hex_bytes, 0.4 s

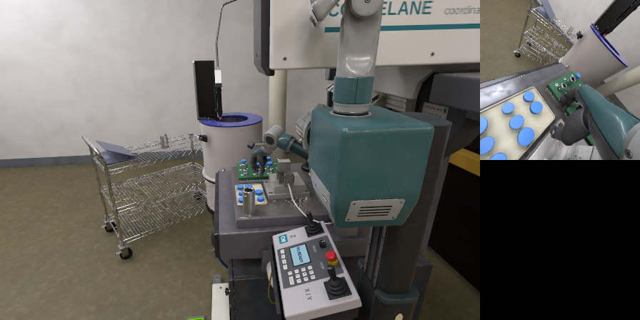R 72 516 1189, 0 100 0, -45 0 89, 35, tips 15 22 124, 24 72 125, 7 72 125, -10 41 66, -21 40 59. Base. Camera 610, -1 36 93, 100 3 0

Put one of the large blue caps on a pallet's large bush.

8F763498D7F27F8957A44800800800800800800800800800800800800800800800800800800
